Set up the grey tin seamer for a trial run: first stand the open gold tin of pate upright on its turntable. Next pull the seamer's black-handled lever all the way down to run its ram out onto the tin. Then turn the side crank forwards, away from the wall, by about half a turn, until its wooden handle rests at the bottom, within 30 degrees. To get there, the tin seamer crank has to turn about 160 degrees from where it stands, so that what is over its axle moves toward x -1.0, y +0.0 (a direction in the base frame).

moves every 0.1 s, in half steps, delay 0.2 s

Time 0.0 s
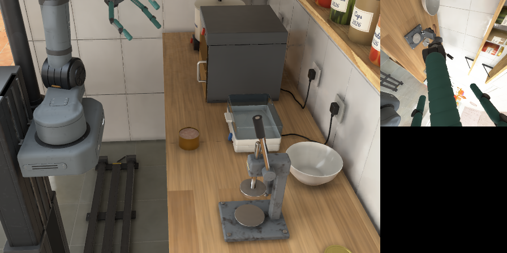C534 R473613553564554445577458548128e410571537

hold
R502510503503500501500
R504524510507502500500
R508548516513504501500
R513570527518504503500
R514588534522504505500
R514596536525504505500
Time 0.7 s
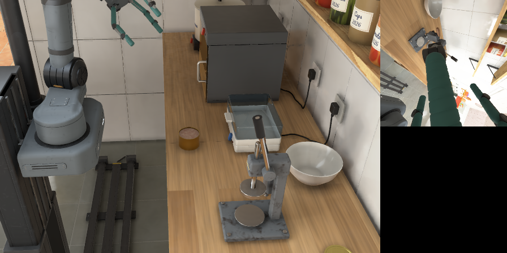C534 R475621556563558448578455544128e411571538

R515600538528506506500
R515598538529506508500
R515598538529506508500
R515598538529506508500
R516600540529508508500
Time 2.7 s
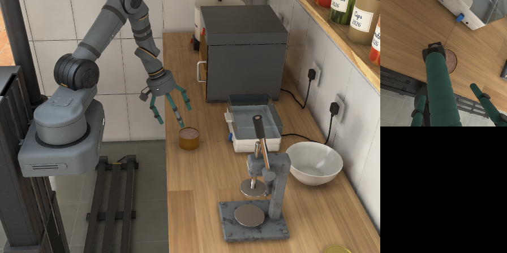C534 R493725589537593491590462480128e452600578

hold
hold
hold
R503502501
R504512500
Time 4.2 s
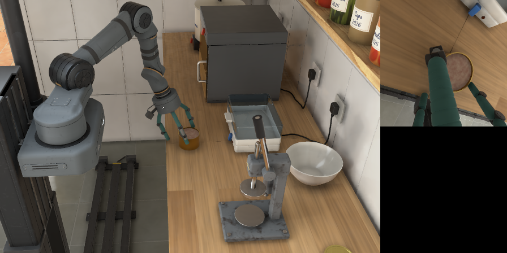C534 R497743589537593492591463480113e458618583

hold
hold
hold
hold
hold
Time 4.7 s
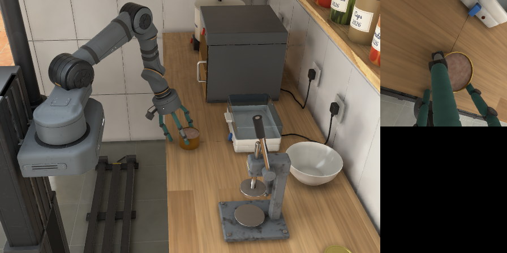C534 R498744589537593492590462480098e458619583

hold
R498484501
R501466497
R507448486
R510444467498504501500
R520458442498508501500
R528478421499510498500
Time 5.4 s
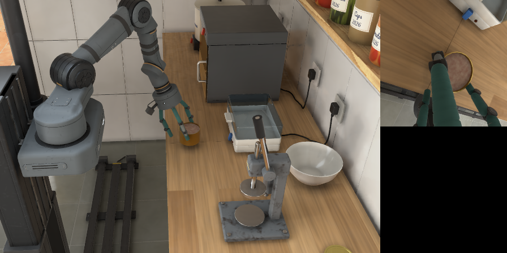C534 R498736587536593492591463480098e458613580

R532492406499512498500
R533496399499514498500
R534500397499514498500
R536500396499512498500
R536500396498512501500
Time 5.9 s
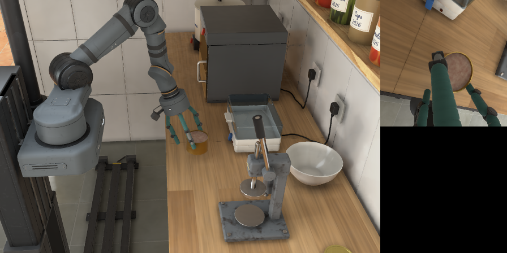C534 R506731564535593489588463471098e465606566

R534498397498514501500
R534498397499514498500
R536498396499514498500
R533498399499512498500
R534498397499512498500
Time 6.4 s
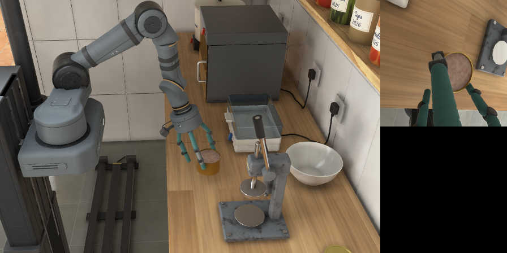C534 R516732536533593484584463461098e473606546

R535500399499514498500
R536498401499514498500
R535498402499512498500
R532498409499512498500
R522498431500510500500
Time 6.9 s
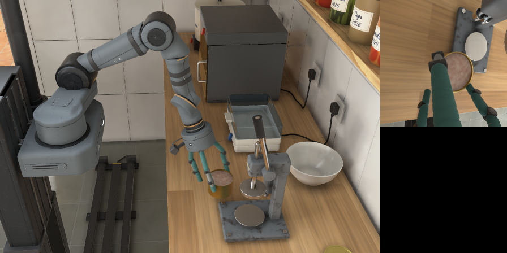C534 R526732505531593480578463450098e482608523

R515496457
R507498481499502498500
R501498494
hold
hold
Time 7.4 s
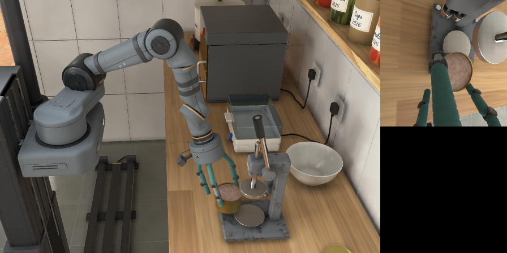C534 R529732494530593479576463446098e486608516

hold
hold
hold
hold
hold
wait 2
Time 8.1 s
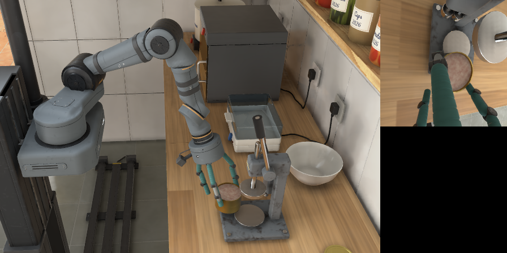C534 R529732494531593478576463446098e486608516

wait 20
R511500495
R524500489
R537504484
R545504481
R545504481
R542502480
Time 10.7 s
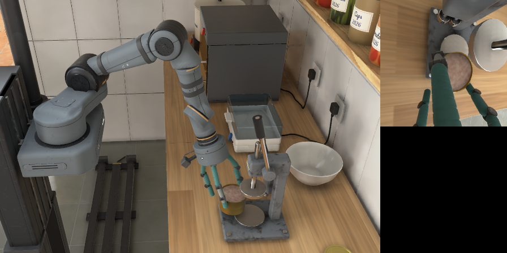C534 R535733492530593478576463446098e492610513

R536502479
R530502481
R520506487
R511510495499500498520
R504506500
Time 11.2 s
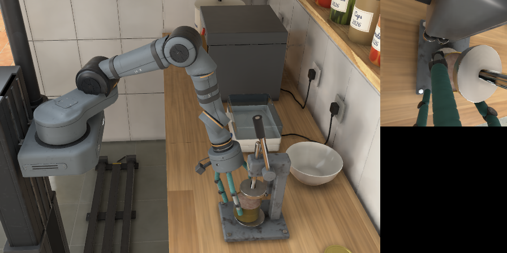C534 R544734487530593478576463446098e499611509

hold
hold
hold
hold
hold
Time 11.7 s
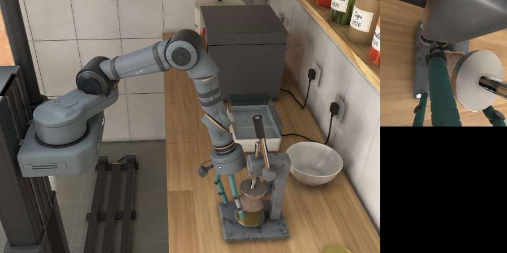C534 R546736486531593478575462446117e500613509

hold
R490490506501500502500
R475480516502500506500
R457464525501502509500
R446448527502504511460
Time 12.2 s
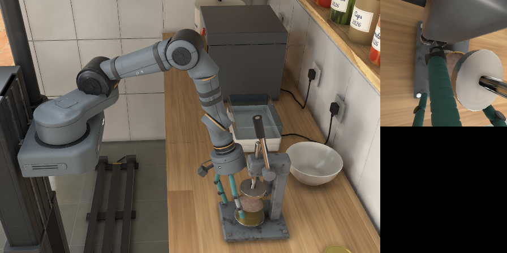C534 R545735486530593478576463446118e500612509

R444430517502508511460
R450418499501512509460
R460418483502512506460
R470422472502512503460
R476422470502512503460
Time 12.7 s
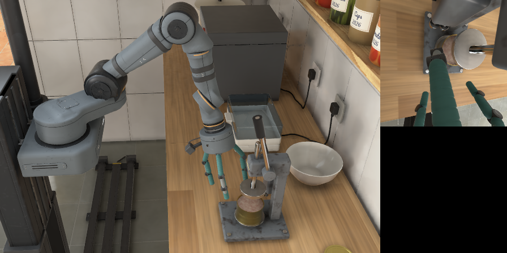C534 R533719491522595478575469442107e496593511

R480422472504512502460
R484422475506512501500
R489414476506510498500
R495404477508510497500
R499400477510510496500
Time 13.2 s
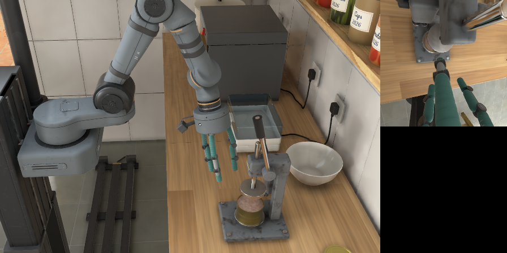C534 R527697484519596478568471433062e480577501

R502400477511508495500
R508400479513508494500
R511398481513508494500
R511398481513506494500
R511400481512506492500
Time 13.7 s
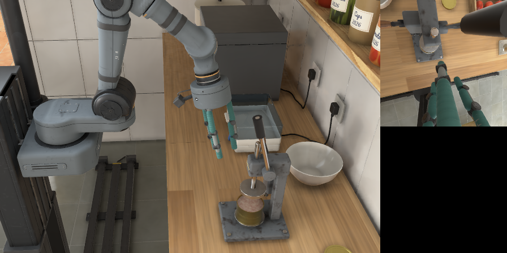C534 R527667477523596485560474425049e455571491

R513398480512506492500
R518402479512506492500
R530420483513506494500
R543444489511504495500
R556474495510502496500
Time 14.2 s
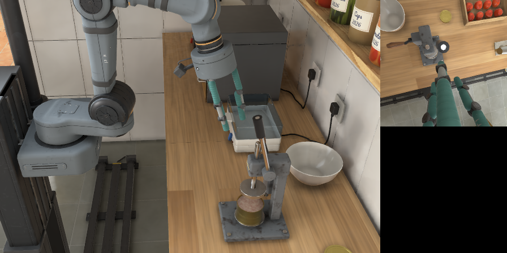C534 R529643473529596494555478419049e450571486

R562502501509502499500
R556530502506500498500
R542548502503500498492
R526556500
R519554500
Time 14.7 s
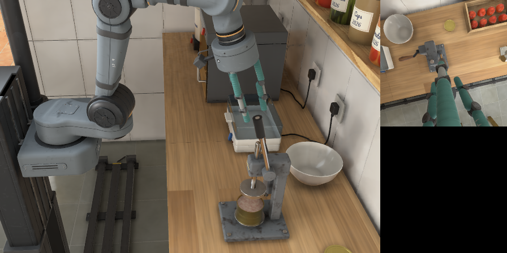C534 R544640472530595502553485417049e465572482

R514546500
R513532501
R507516500
hold
hold
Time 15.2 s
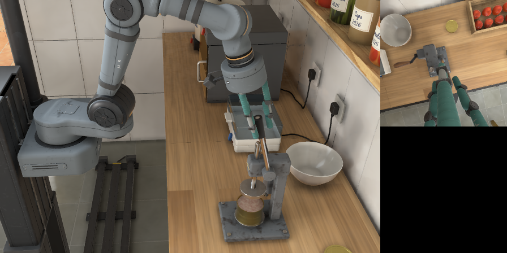C534 R548651472531595502553485417041e468573482

R500500500500500500488
R500500500
hold
hold
hold
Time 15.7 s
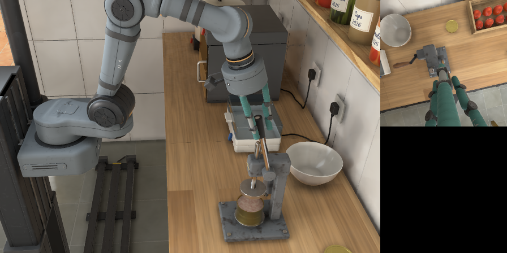C534 R548652472531595502553485417030e468573482

hold
R487504499
R470508498
R447514496
R432522494
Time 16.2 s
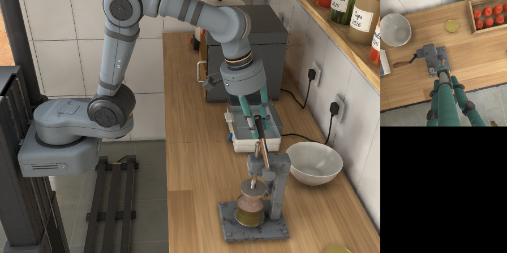C534 R547652472531595502553484417030e468573482

R429528493
R432532494499500503500
R432540494499502506500
R435546494500502507500
R440552495498500508500
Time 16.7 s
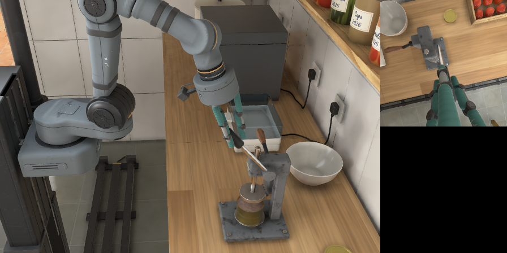C534 R531659471531595502553484417031e454571483

R445556495498500508500
R450562496499500510500
R455564496500502512497
R462566496500500512500
R467566497501500513500
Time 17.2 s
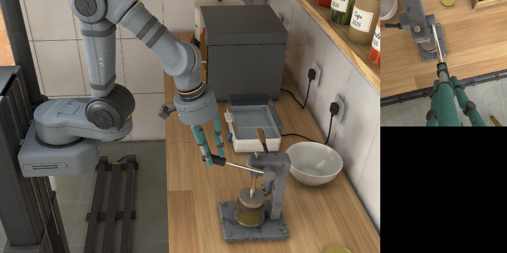C534 R518674470528596501553485417032e449571483

R475556497501500513500
R482538497500500512500
R493520500
R496514500
hold
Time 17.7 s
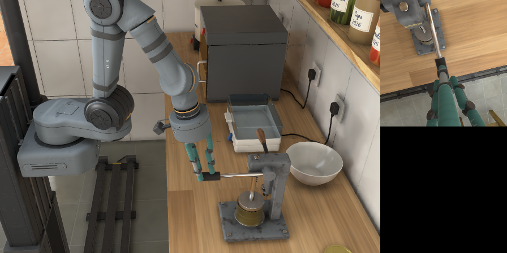C534 R513686469522598501554489417030e458571480

hold
R496514500500498504511
hold
hold
hold
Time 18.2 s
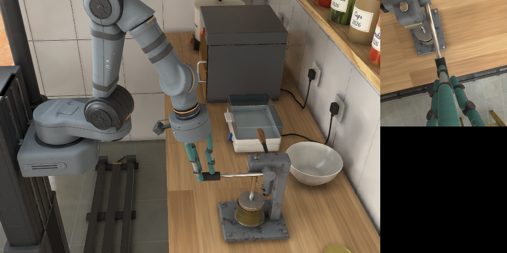C534 R513687469522598501554489417032e458571480

R496502500498500504515
R496486500497500502500
R505462504496500498500e468496528
R510438508495502496500
R517434520493502497500
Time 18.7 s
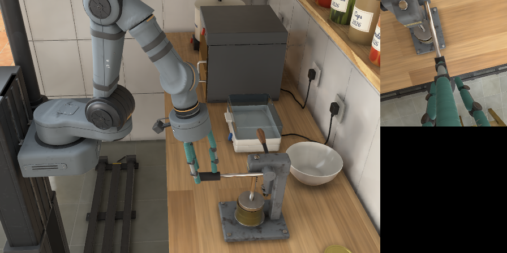C534 R512685469521598500554488416057e457571481

R529448534493502497500
R545468552492502495500
R557490568492502495500
R562502579493502497500
R564504582493502497500
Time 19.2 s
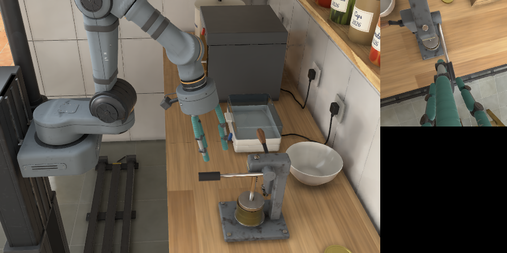C534 R520672478525597494552481416058e450571491

R563504581492502495500
R563504581492500495500
R563504581494500494500
R563506581494502494500
R563510576494502494500
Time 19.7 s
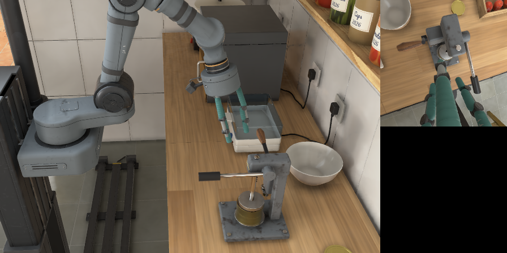C534 R537673500527595487550475417058e465572504

R561516570495500496500
R556528554495500496500
R548544534
R535554513
R527554497
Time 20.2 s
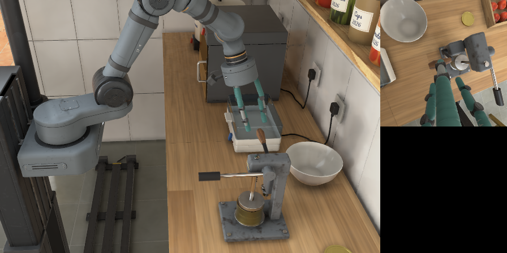C534 R553678518529594481548469418058e481579518

R520548490
R514540489
R507528493
hold
R500500500
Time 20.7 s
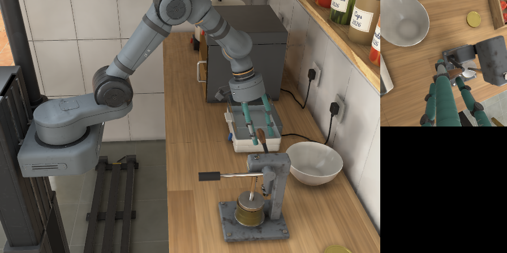C534 R559691518529594481548469418058e491586521

hold
R500500500500500500465
hold
hold
hold
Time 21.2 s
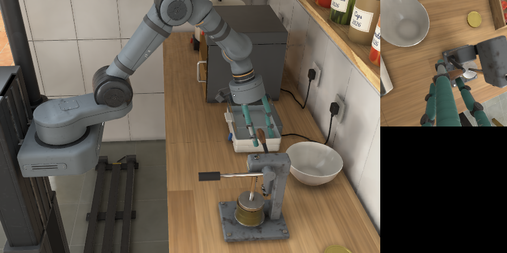C534 R560692517530594481548469418054e492587521

hold
hold
hold
hold
hold
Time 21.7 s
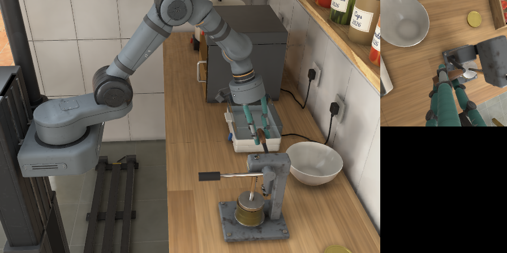C534 R560692518530594481547469418033e492587521

hold
R485508498
R470516498499498498500
R449534495
R439552494499500503500
R444572493
R456584495500502507500
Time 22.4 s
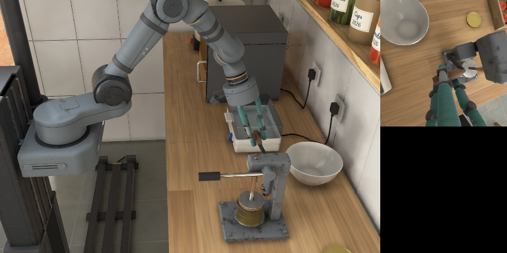C534 R555694517534592482546467418034e489585522

R472590497500502507500
R486592500500502507500
R500596500502500506500
R514594500
R529586501499500503500
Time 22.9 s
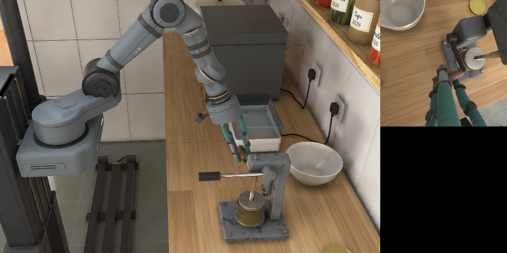C534 R545711517536591481545465418035e490593528

R540576500
R552566503499500503500
R563556502498498501500
R570542503
R573526503499498498500
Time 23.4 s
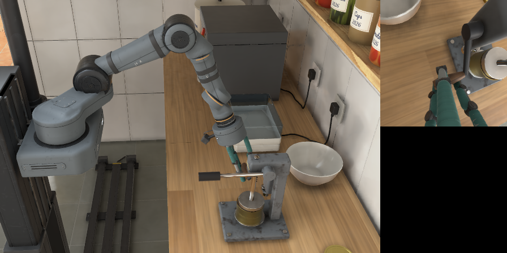C534 R554733517536591482545466417037e500615530

R566512503
R553498502499496498510
R532492501499496498508
hold
hold
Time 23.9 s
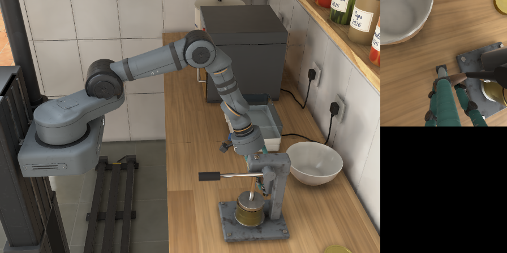C534 R568739518537591482544466417037e510621528

hold
hold
hold
hold
R500500500
